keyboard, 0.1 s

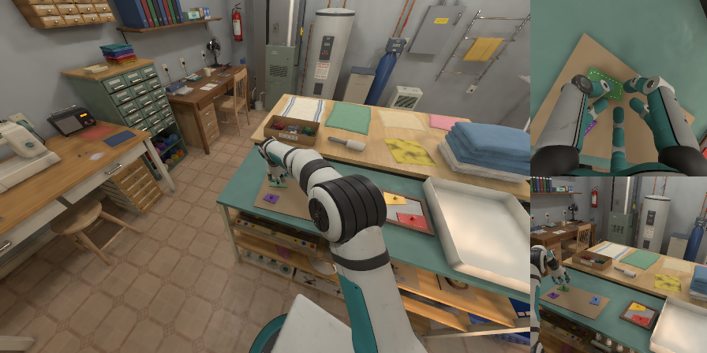R 77 624 625, 24 91 34, 83 -1 -56, 35, tips 0 -25 147, 24 -8 147, 15 20 146, -15 20 147, -24 -8 146. Base. Camera 701, 0 71 70, 100 0 0

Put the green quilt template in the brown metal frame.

> a1 f3
